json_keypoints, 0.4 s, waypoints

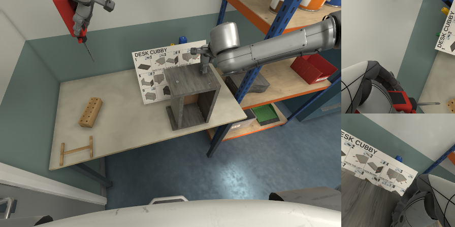R 660 -196 1104, 0 0 -100, 100 -9 0, 0, tips 19 44 122, 20 55 122, 7 48 70, -11 46 62. L 663 238 1304, 1 53 -85, -100 5 2, 35, tips 14 -24 134, 24 -76 136, 6 -76 135, -11 -75 131. Base. Head -5 56. Camera 127 -7 1572, 55 -5 -83, -9 -100 0
{"right": {"points": [660.0, -196.8, 1224.4, 649.8, -195.5, 1104.5, 669.7, -197.4, 1104.4], "thumb": [18.6, 43.9, 121.7], "index": [20.2, 55.4, 122.4], "middle": [7.3, 47.7, 69.9], "ring": [-10.7, 45.6, 62.0]}, "left": {"points": [662.4, 174.5, 1405.6, 635.6, 239.7, 1304.7, 690.9, 237.0, 1303.4], "thumb": [14.3, -24.2, 133.6], "index": [24.3, -76.0, 135.8], "middle": [6.2, -75.7, 134.7], "ring": [-11.1, -74.9, 131.2]}, "base": [0.0, 0.0, 0.000], "head": [-0.089, 0.976]}

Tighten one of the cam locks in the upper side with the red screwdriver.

{"right": {"points": [658.6, -212.7, 1262.8, 642.5, -211.3, 1142.9, 673.6, -214.2, 1142.7], "thumb": [16.4, 30.6, 122.0], "index": [17.8, 70.1, 124.0], "middle": [6.3, 48.0, 76.3], "ring": [-10.7, 42.5, 70.3]}, "left": {"points": [662.8, 174.0, 1406.3, 643.5, 239.0, 1305.3, 683.8, 237.1, 1304.4], "thumb": [26.3, -75.2, 108.6], "index": [22.0, -47.0, 125.7], "middle": [6.1, -61.6, 129.6], "ring": [-11.9, -66.6, 129.1]}, "base": [0.0, -0.1, 0.000]}
